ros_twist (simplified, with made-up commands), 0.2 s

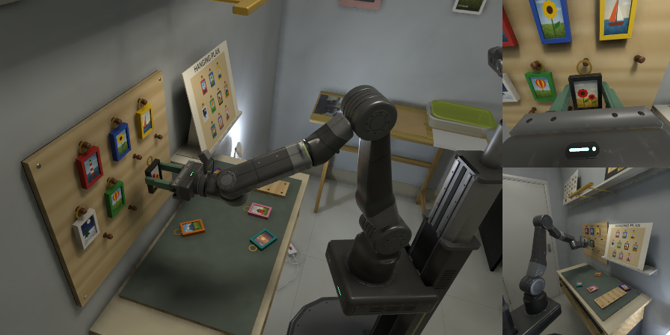R 733 -57 347, 93 -36 -2, -35 -93 3, 57. Base. Camera 574 741 953, -10 -80 -59, -100 8 6

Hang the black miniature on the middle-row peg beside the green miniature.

twist: {linear: {x: 0.036, y: -0.020, z: 0.005}, angular: {x: 0.10, y: -0.05, z: -0.06}}
gripper: {position: 0.047}
cmd_vel: {linear: {x: 0.000, y: 0.000}, angular: {z: 0.00}}
